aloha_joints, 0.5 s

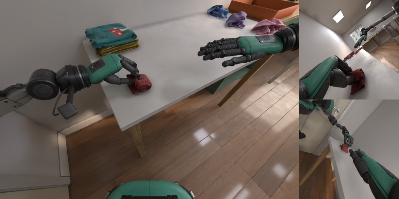R joints 94 76 -66 97 140 -71 -73, 536 -246 852, 9 37 -92, 6 93 37, 29, tips 56 104 74, 27 143 97, 4 153 102, -18 145 98, -40 123 85. L joints 54 67 -40 132 85 -20 -12, 513 49 842, 35 -58 -73, -39 62 -68, 2, tips 16 -39 125, 22 -58 127, 4 -54 126, -13 -53 122, -29 -55 110. Torso joints 81. Base. Head 0 32. Camera 245 0 1087, 59 0 -80, 0 -100 0
[0.949, 1.174, -0.701, 2.302, 1.482, -0.341, -0.208, 0.02, 0.016, -0.039, 0.125, 0.022, -0.058, 0.127, 0.004, -0.054, 0.126, -0.013, -0.053, 0.122, -0.029, -0.055, 0.110, 1.639, 1.328, -1.148, 1.694, 2.449, -1.240, -1.270, 0.31, 0.056, 0.104, 0.074, 0.027, 0.143, 0.097, 0.004, 0.153, 0.102, -0.018, 0.145, 0.098, -0.040, 0.123, 0.085, 0.081, 0.000, 0.000, 0.000, -0.001, 0.559]

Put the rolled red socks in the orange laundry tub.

[0.948, 1.174, -0.701, 2.302, 1.482, -0.341, -0.208, 0.25, 0.014, -0.028, 0.124, 0.021, -0.066, 0.126, 0.004, -0.066, 0.126, -0.013, -0.066, 0.122, -0.027, -0.068, 0.109, 1.639, 1.328, -1.148, 1.694, 2.449, -1.240, -1.270, 0.30, 0.056, 0.104, 0.074, 0.027, 0.143, 0.097, 0.004, 0.153, 0.102, -0.018, 0.145, 0.097, -0.040, 0.123, 0.085, 0.081, 0.000, 0.000, 0.000, -0.001, 0.559]
